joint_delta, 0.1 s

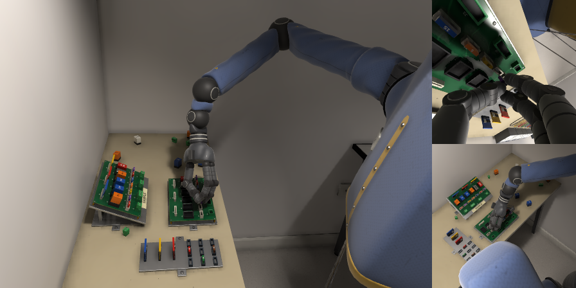R joints 98 46 -116 115 -46 22 -5, 604 -94 71, -27 51 -82, -92 12 38, 0, tips 0 -8 175, 15 9 178, -15 4 176. Torso joints 705. Base. Camera 312 746 748, 25 -84 -47, -94 -32 7

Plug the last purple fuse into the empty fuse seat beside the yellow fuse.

R499500499499500499499501t500508496i500490496m500496498 B500500500
